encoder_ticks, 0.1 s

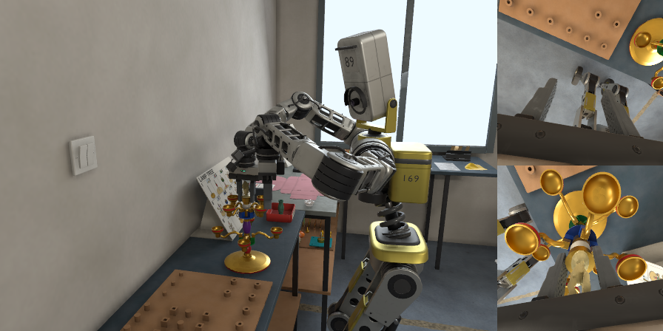R joints 121 -7 -127 73 -44 67 155, 458 54 248, 0 0 -100, 100 -10 0, 35. L joints 122 73 -99 123 110 -103 61, 330 295 332, 0 0 -100, 17 -99 0, 62. Torso joints 420. Base. Camera 126 1268 674, 25 -94 -24, -97 -25 -1
3427,1971,602,2876,1543,2814,3808,35,3438,2877,924,3444,3301,872,2745,62,420,0,0,2048

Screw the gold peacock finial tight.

3428,1969,600,2875,1546,2815,3822,0,3438,2877,925,3445,3301,872,2745,62,420,0,0,2048
